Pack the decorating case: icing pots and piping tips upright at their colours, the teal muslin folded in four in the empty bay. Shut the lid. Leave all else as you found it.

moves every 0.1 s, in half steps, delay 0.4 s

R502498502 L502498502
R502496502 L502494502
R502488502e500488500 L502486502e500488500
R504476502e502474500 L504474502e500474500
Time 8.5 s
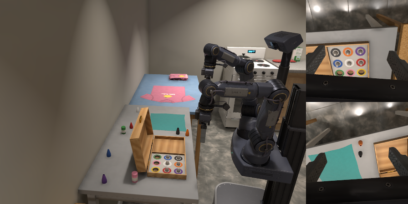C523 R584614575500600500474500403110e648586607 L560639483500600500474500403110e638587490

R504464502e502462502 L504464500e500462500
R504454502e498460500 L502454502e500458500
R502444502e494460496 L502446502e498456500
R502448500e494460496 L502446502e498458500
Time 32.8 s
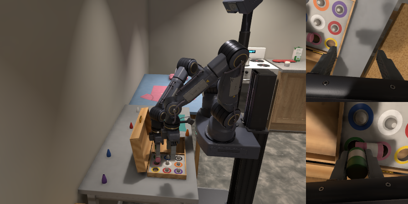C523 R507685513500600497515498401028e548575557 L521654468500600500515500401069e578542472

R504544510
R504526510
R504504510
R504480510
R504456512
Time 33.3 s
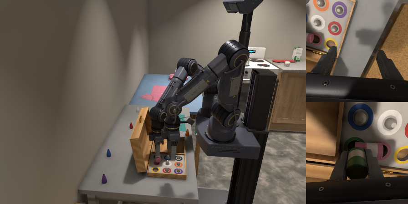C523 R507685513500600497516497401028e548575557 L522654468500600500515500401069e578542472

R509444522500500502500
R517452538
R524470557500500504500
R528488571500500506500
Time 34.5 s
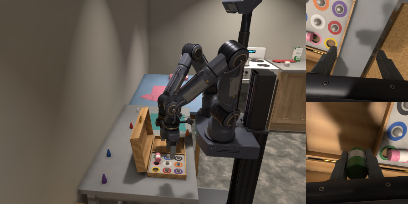C523 R516676536494600498515499401028e556557570 L521654468500600500515500401069e579542472

R502524502
R502508502
hold
hold
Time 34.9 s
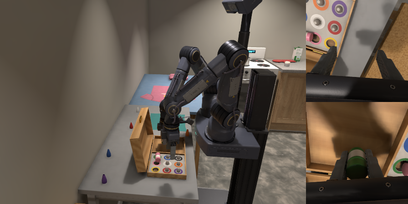C523 R518687541493600499515500401028e553561568 L521654468500600500515500401069e579542472

R502508502
R502516502
R502518500
R502516500500500500510
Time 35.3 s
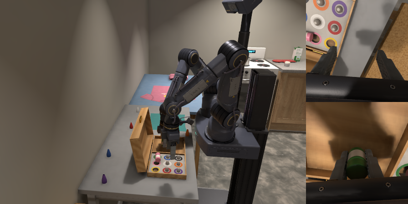C523 R518690541493600499515500401028e551564566 L521654468500600500515500401069e579542472

R502510502
hold
hold
hold
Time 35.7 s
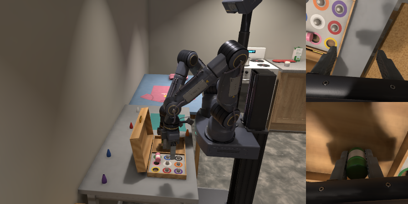C523 R518694540493600499515500401028e550565565 L521654468500600500515500401069e579542472

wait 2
R502490502500500496500
R502480502502502492500
R502478502502502492500
R502480500502500492500
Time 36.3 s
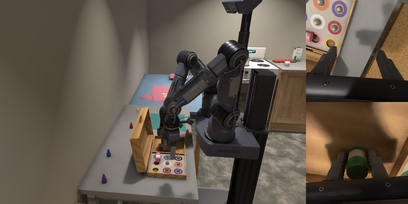C523 R518695541493600499515500401038e549567565 L521654468500600500515500401069e579542472

hold
R502494502
hold
R502498502500500500486
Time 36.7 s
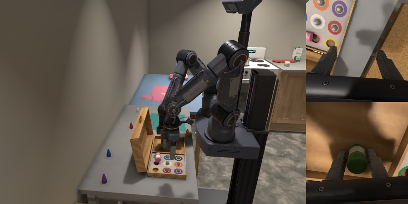C523 R518691541498600500515500401038e549565567 L521654468500600500515500401069e579542472

R502500502
hold
hold
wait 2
R502498502500500500494
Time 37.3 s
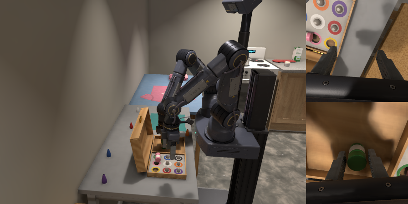C523 R518690541500600500515500401038e549565568 L521654468500600500515500401069e579542472

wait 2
R502474500 L498508518496520492475
R502450504 L495520536490542486500
R501438522 L491526546486552484500
R499440546 L491524546486550484500
R498440576 L491524544486552484500
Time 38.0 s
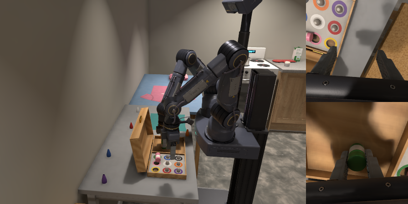C523 R518690541500600500515500401028e549565568 L521654468501600499514499401069e579542472

R497444600 L489524544486552484500
R497448612 L489524544486550484500
R497448618 L489526544486552482500
R497450618e534466581 L489526544486552482500
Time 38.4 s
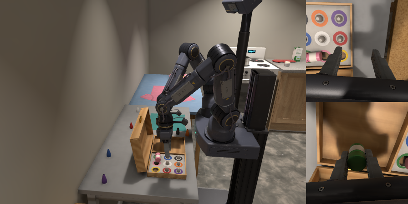C523 R517677547500600500515500401028e553557575 L519660477510599487476490403045e568545470

R495450618 L489524544486552484500
R497452612 L487524542486550484500
R497452608 L487524544486552484500
R498462588 L487524544486552484500
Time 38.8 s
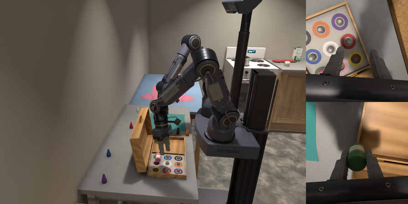C523 R517666570500600500515500401028e558548594 L516665486515595472441486421044e553550473

R500474562 L487524544486552484500
R501488530 L485524542486550484500e443540546
L483526542486552482500
L485524538488548484500
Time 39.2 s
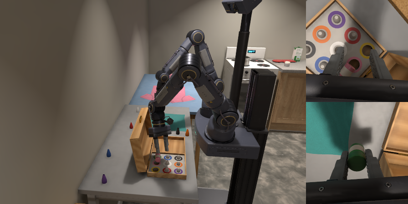C523 R516656594500600500515500401028e567542610 L513671495512589457414487450044e539557480

L487520536490542486500
L495510522494526492500
hold
L502500500
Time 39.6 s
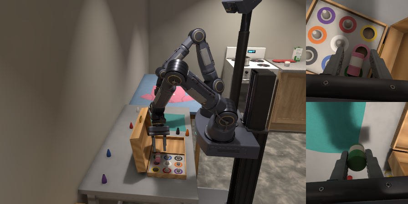C523 R516654599500600500515500401028e570541615 L510676504504583444401496486044e527565491

hold
hold
hold
L502500498
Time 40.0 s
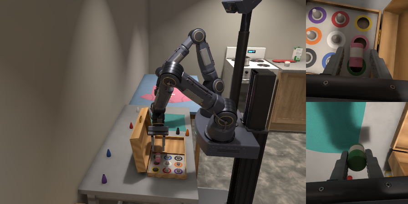C523 R516654599500600500515500401028e570541615 L509678508499581441400500502044e523569497

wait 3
L502514500
L502530502
R500500498 L502538502
L502536500
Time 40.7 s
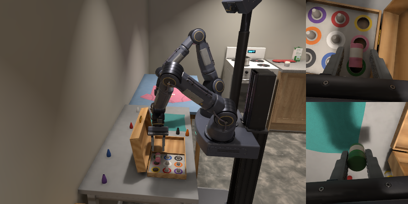C523 R516654599500600500515500401028e570541615 L508679508499581441400500502044e523569497

L502534500
L502530500
L502518500
hold
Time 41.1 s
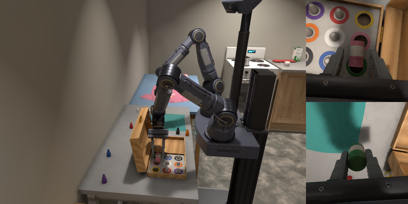C523 R516654599500600500515500401028e570541615 L508684508499581441400500502044e520573499

hold
L502498500500500500479
hold
L502498500
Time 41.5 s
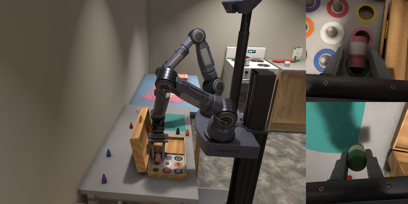C523 R515654599500600500515500401028e570541614 L509690508499581441400500502044e517577501

hold
hold
hold
hold
L502498500500500502495
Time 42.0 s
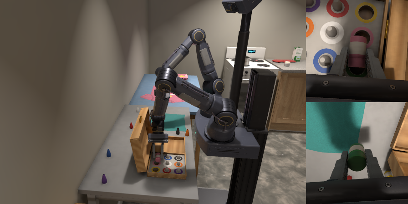C523 R515654599500600500515500401028e570541614 L509690508499581441400500502028e517577501

hold
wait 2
L502480502506498500500
L502460502514496502500
L500454504530494507500
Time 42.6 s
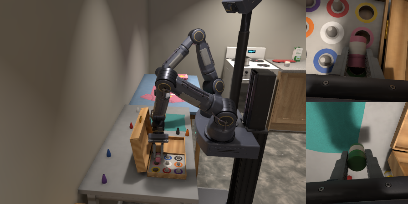C523 R515654599500600500515500401028e570541614 L509690508499581441400500502028e517577501

L500460506544490511500
L500462500550488511500e573450398
R502498500 L500464492552488509500
L499464480552490511500
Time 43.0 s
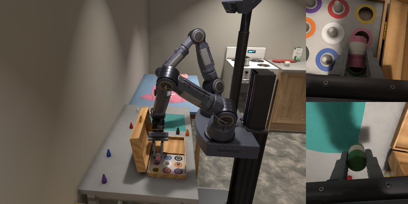C523 R515654599500600500515500401028e570541614 L509686508499583445400499500028e520573497

L499462472552490511500
L499466472550488511500
L497474476550488511500
L497484480552490511500
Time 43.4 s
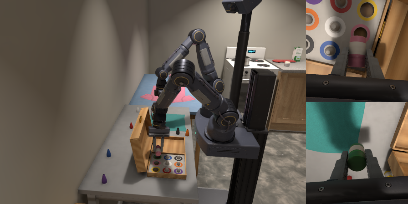C523 R515654599500600500515500401028e570541615 L508678508496597476401494491028e535562478

L498494484552490511500
L498506490552488513500
L498516494552488513500
L498528500552488511500
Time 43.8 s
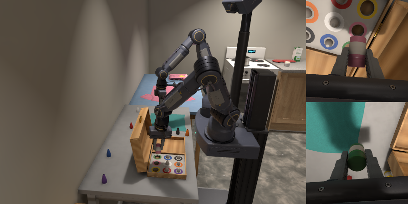C523 R515654599500600500515500401028e570541615 L508671503489599513402492480028e555556461

L498534504552488511500
L498536506548488511500
L500532506542490511500
L500520504524494507500
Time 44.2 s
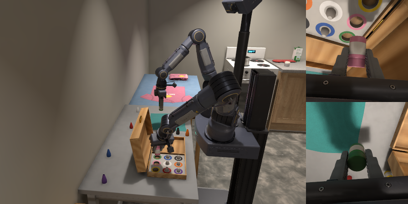C523 R515654599500600500515500401028e570541615 L506672501479586547405493470028e567568442

hold
hold
L504498504
L504500502
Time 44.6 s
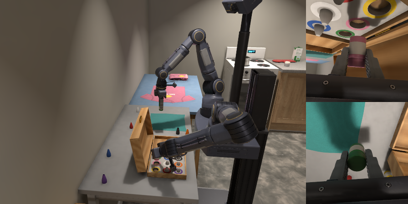C523 R515654599500600500515500401028e570541615 L506679501468562572408499460028e579600423

L504512502
L504526504
L504528504
L504522504
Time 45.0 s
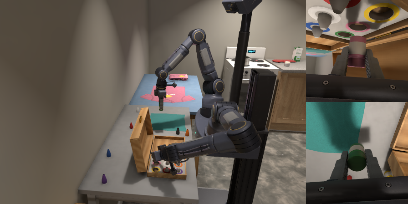C523 R515654599500600500515500401028e570541615 L505681502467559573409499459028e580604422

L502520502500500500500
L502518502
L502512500
hold
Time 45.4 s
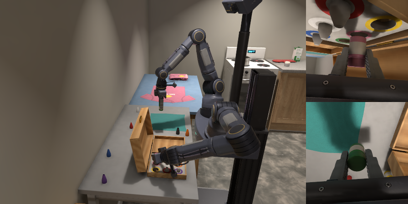C523 R515654599500600500515500401028e570541614 L506685502467559574409500460028e580607422

hold
L502500502500500500510
L502500502500500500509
hold
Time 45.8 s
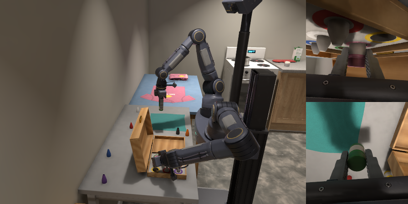C523 R515654599500600500515500401028e570541614 L506689502467559574409500460028e579610422

hold
hold
hold
hold
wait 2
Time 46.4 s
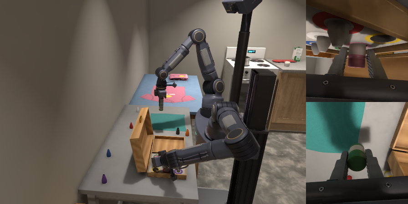C523 R515654599500600500515500401028e570541614 L506689502467559574409500460037e579611422

hold
R502498498
R502490482
R499486458 L502494502
R494496420 L502472500
R491512390 L502446500498500498500
R491522372 L502424498490496492500
R491524372 L502410498480490485500e489356542
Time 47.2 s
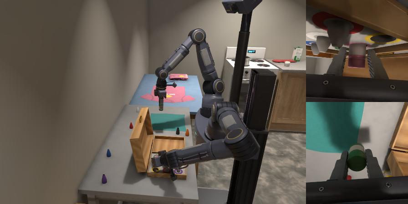C523 R515654597500600500515500401028e570541614 L506689502467559574409500460037e579611422

R493522374 L502396496471484479500e492324570
R493520380 L504390494469482477500
R491520376 L502386482465482475500
R491522372 L499390464461480471533
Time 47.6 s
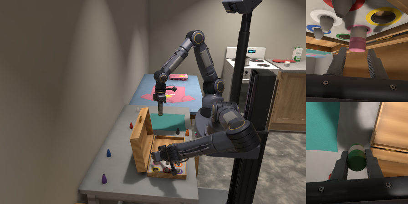C523 R513655576500600501515501401028e564543602 L506679501468562572409501459037e579600423

R491528370 L490412438459478469500
R491534372 L486442412459478469500
R491552382 L481484390459478469500
R493568396 L481518382459478469500
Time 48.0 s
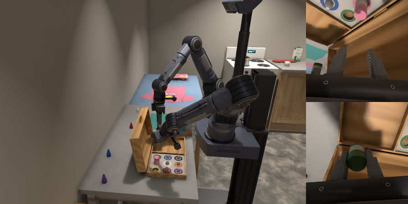C523 R511660550500600501515501401028e558550585 L506657499472581552415505447037e580562443

R494572434 L488544412465480473500
R497562470 L495552452471484479500e439538470
R500538494 L502538484482492488500
R502514502
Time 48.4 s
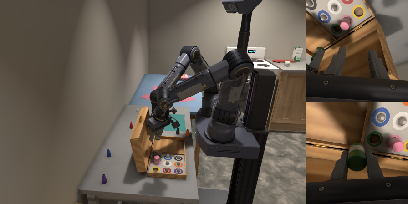C523 R508668523501600501515501401028e553562566 L503645482486597521426504433046e579549459

hold
R502498502 L502498500498500500500
L502500500
hold
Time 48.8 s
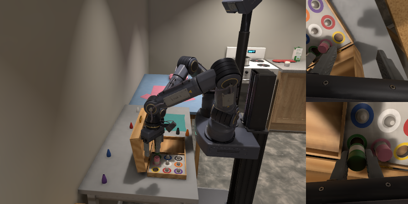C523 R507681514500600501515500401028e549573557 L501654470500600501434500424070e567556454

hold
hold
R502498504
L502498504
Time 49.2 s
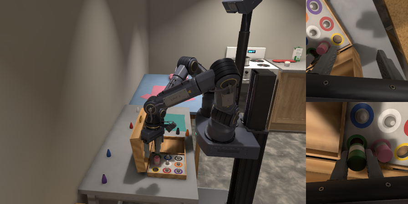C523 R507681514500600500515500401028e549573557 L501654469500600499435499424070e567556454

hold
hold
hold
R504514502
R506528502
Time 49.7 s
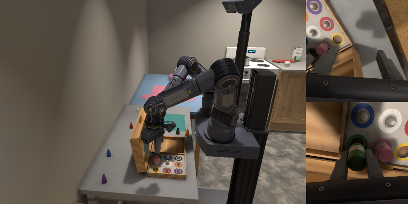C523 R507681514500600500515500401028e549573558 L501654470500600499435499424070e567556454

R506530502
R504524500
R502522500
R502520502
R502510502
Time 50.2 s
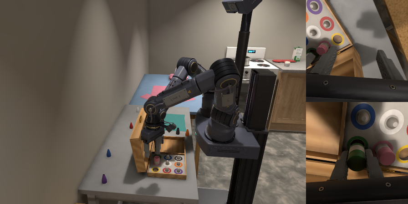C523 R508685514500600500515500401028e549574557 L501654470500600499435499424070e567556454

R502502502
hold
hold
R502498502500500500510 L502498484
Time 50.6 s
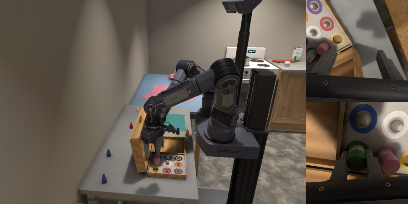C523 R508690514500600500515500401028e547577555 L501654470500600499435499424070e567556454

R502498502500500500509 L499498464
L497498448
L496498442
L499498452
L499498464500500500500
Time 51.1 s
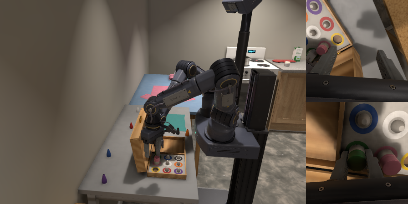C523 R508690514500600500515500401028e547578555 L501654469500600499434499424070e567556454

L500498482
R502494502
R502472502
R502446500
